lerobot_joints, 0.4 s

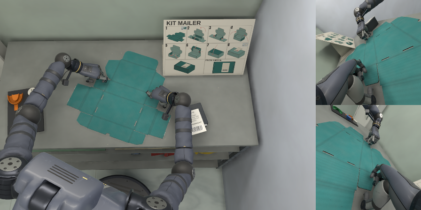R joints 33 14 -23 68 62 -69 -60, 595 -93 0, 6 14 -99, 35 92 16, 28, tips 16 17 106, 16 77 107, 6 43 74, -10 40 66, -21 39 60. L joints 48 26 -38 44 91 -73 -86, 620 222 0, 3 -15 -99, -19 97 -15, 28, tips 16 -17 106, 16 -77 108, 6 -44 74, -10 -40 66, -21 -39 60. Torso joints 775. Base. Camera 80 -228 1314, 35 9 -93, 26 -96 1
{"right_j1.pos": 33.0, "right_j2.pos": 14.0, "right_j3.pos": -23.0, "right_j4.pos": 68.4, "right_j5.pos": 62.1, "right_j6.pos": -69.0, "right_j7.pos": -59.7, "right_grip.pos": 29, "right_thumb_x.pos": 15.6, "right_thumb_y.pos": 17.2, "right_thumb_z.pos": 106.5, "right_index_x.pos": 16.0, "right_index_y.pos": 77.1, "right_index_z.pos": 107.3, "right_middle_x.pos": 6.3, "right_middle_y.pos": 43.4, "right_middle_z.pos": 73.9, "right_ring_x.pos": -9.7, "right_ring_y.pos": 40.3, "right_ring_z.pos": 65.8, "right_little_x.pos": -21.2, "right_little_y.pos": 39.3, "right_little_z.pos": 59.6, "left_j1.pos": 48.4, "left_j2.pos": 26.4, "left_j3.pos": -38.5, "left_j4.pos": 43.8, "left_j5.pos": 91.2, "left_j6.pos": -73.3, "left_j7.pos": -86.0, "left_grip.pos": 29, "left_thumb_x.pos": 15.7, "left_thumb_y.pos": -17.2, "left_thumb_z.pos": 106.4, "left_index_x.pos": 16.3, "left_index_y.pos": -77.0, "left_index_z.pos": 107.8, "left_middle_x.pos": 6.2, "left_middle_y.pos": -43.6, "left_middle_z.pos": 74.3, "left_ring_x.pos": -9.7, "left_ring_y.pos": -40.0, "left_ring_z.pos": 66.3, "left_little_x.pos": -21.2, "left_little_y.pos": -39.3, "left_little_z.pos": 60.0, "t1.pos": 775.1, "forward.pos": 0.0, "left.pos": 0.0, "turn_left.pos": 0.0}

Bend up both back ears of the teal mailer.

{"right_j1.pos": 33.7, "right_j2.pos": 12.8, "right_j3.pos": -23.4, "right_j4.pos": 67.5, "right_j5.pos": 61.8, "right_j6.pos": -68.6, "right_j7.pos": -59.5, "right_grip.pos": 30, "right_thumb_x.pos": 17.0, "right_thumb_y.pos": 16.2, "right_thumb_z.pos": 106.6, "right_index_x.pos": 15.6, "right_index_y.pos": 77.3, "right_index_z.pos": 107.6, "right_middle_x.pos": 6.3, "right_middle_y.pos": 43.4, "right_middle_z.pos": 74.0, "right_ring_x.pos": -9.8, "right_ring_y.pos": 40.4, "right_ring_z.pos": 65.0, "right_little_x.pos": -21.0, "right_little_y.pos": 39.3, "right_little_z.pos": 59.7, "left_j1.pos": 48.3, "left_j2.pos": 25.8, "left_j3.pos": -38.5, "left_j4.pos": 44.8, "left_j5.pos": 90.9, "left_j6.pos": -72.8, "left_j7.pos": -84.8, "left_grip.pos": 30, "left_thumb_x.pos": 15.9, "left_thumb_y.pos": -17.1, "left_thumb_z.pos": 106.5, "left_index_x.pos": 15.5, "left_index_y.pos": -77.1, "left_index_z.pos": 107.4, "left_middle_x.pos": 6.2, "left_middle_y.pos": -43.6, "left_middle_z.pos": 74.5, "left_ring_x.pos": -9.8, "left_ring_y.pos": -40.0, "left_ring_z.pos": 66.3, "left_little_x.pos": -21.5, "left_little_y.pos": -39.3, "left_little_z.pos": 59.7, "t1.pos": 774.8, "forward.pos": 0.0, "left.pos": 0.0, "turn_left.pos": 0.0}
